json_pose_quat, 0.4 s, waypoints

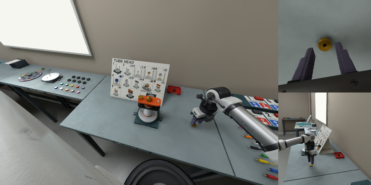R 655 -123 44, 0 0 -100, 65 -76 0, 38. Base. Camera 243 39 546, 65 35 -68, 47 -88 0
{"arm": {"position": [0.655, -0.123, 0.044], "rotation": [0.001, 0.938, 0.346, -0.002], "gripper": 0.038}, "base": [0.000, 0.000, 0.000]}

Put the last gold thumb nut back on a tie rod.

{"arm": {"position": [0.655, -0.123, 0.016]}}
